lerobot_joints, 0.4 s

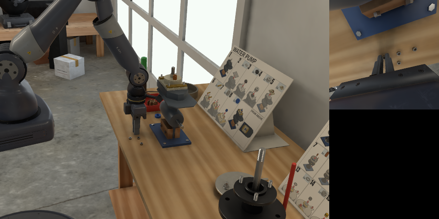R joints 15 52 98 0 31 -2, 458 -105 14, -1 1 -100, -23 -97 0, 9. Torso joints 501. Base. Camera -101 -1210 700, 47 77 -43, 86 -51 4
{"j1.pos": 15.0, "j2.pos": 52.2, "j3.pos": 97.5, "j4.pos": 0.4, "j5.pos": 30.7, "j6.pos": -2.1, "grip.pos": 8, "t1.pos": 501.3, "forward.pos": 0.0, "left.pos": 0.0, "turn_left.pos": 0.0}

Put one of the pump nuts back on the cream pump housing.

{"j1.pos": 14.7, "j2.pos": 46.5, "j3.pos": 101.7, "j4.pos": 0.1, "j5.pos": 32.3, "j6.pos": -15.7, "grip.pos": 0, "t1.pos": 501.3, "forward.pos": 0.1, "left.pos": -0.2, "turn_left.pos": 0.0}
